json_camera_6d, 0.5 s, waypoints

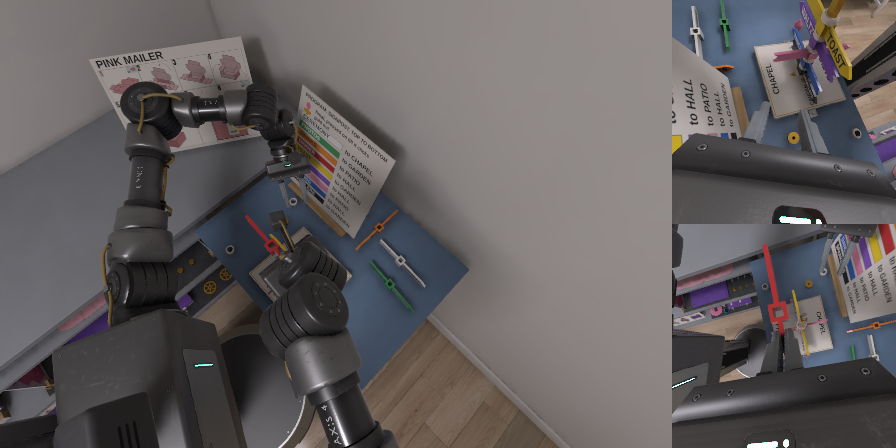R -105 69 639, -35 -1 94, 74 -61 27, 5. L -111 -65 896, 19 90 40, -96 26 -13, 39. Base. Camera 961, 2 -38 -92
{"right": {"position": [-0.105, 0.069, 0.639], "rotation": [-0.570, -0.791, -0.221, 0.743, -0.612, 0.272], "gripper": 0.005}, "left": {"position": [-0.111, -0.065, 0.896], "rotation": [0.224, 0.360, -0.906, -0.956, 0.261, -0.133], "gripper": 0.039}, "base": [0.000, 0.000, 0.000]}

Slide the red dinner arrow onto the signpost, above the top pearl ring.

{"right": {"position": [-0.109, 0.061, 0.647], "rotation": [-0.588, -0.774, -0.233, 0.723, -0.633, 0.277], "gripper": 0.000}, "left": {"position": [-0.111, -0.065, 0.895], "rotation": [0.224, 0.360, -0.906, -0.956, 0.261, -0.132], "gripper": 0.039}, "base": [0.000, 0.000, -0.001]}
